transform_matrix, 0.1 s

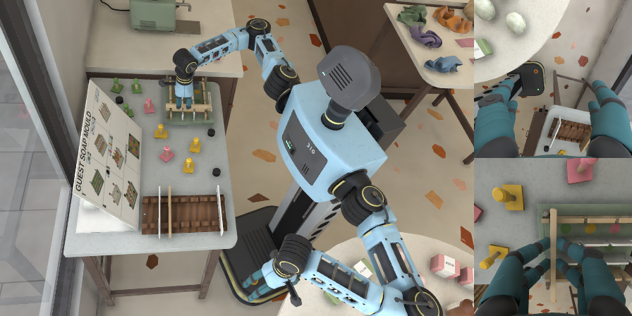R 319 -458 950, -1 -2 -100, -30 -95 2, 2, tips 19 -9 131, 19 10 131, -19 10 131, -19 -9 131. L 345 296 1050, 0 0 -100, 100 -5 0, 112, tips 19 66 131, 19 -66 131, -19 -66 131, -19 66 131. Base. Camera 691 454 2031, -35 -46 -81, -90 41 16
right matrix: 0.954 -0.300 -0.005 0.319 -0.300 -0.954 -0.017 -0.458 0.000 0.018 -1.000 0.950; gripper: 0.002; thumb: 0.019 -0.009 0.131; index: 0.019 0.010 0.131; middle: -0.019 0.010 0.131; ring: -0.019 -0.009 0.131
left matrix: 0.054 0.999 0.003 0.345 0.999 -0.054 0.001 0.296 0.001 0.003 -1.000 1.050; gripper: 0.112; thumb: 0.019 0.066 0.131; index: 0.019 -0.066 0.131; middle: -0.019 -0.066 0.131; ring: -0.019 0.066 0.131
base: 0.000 0.000 0.000

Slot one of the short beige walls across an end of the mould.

right matrix: 0.954 -0.301 -0.006 0.320 -0.301 -0.954 -0.017 -0.457 0.000 0.018 -1.000 0.942; gripper: 0.000; thumb: 0.019 0.004 0.125; index: 0.019 -0.009 0.122; middle: -0.019 -0.008 0.122; ring: -0.019 0.009 0.122
left matrix: 0.054 0.999 0.003 0.345 0.999 -0.054 0.000 0.296 0.000 0.003 -1.000 1.050
